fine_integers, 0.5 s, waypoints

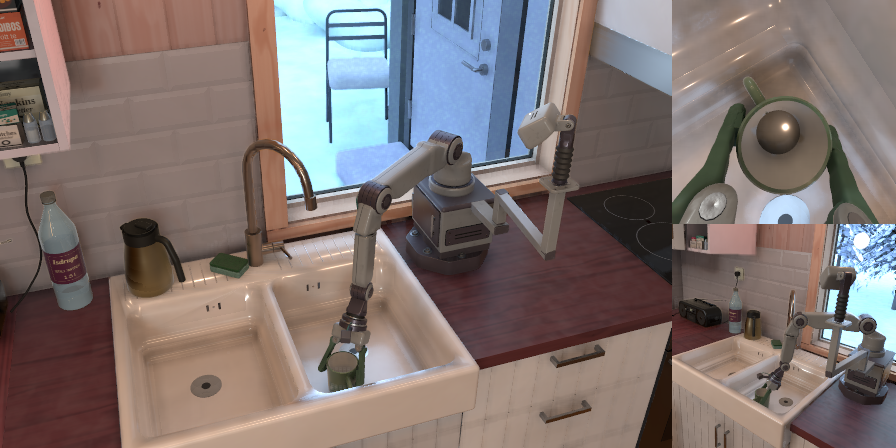R 415 286 59, 36 33 -87, 67 -74 0, 90. Camera 798 1517 1303, -25 -81 -53, -95 30 -2
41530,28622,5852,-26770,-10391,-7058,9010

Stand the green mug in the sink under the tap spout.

41802,21433,7983,-27967,-7989,-7381,6800
